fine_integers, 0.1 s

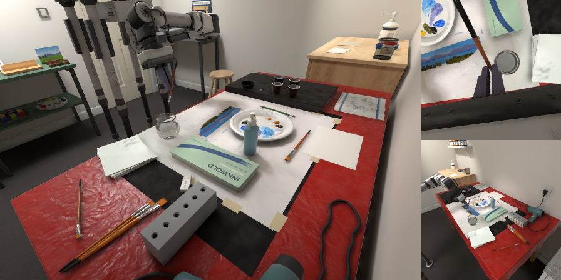R 683 -219 185, 40 -1 -92, 1 -100 1, 5. Base. Camera 1239 -641 417, -55 61 -56, 76 64 -4
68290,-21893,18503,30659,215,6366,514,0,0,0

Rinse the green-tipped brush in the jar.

67196,-24837,17891,30510,94,6744,0,16,-2,0
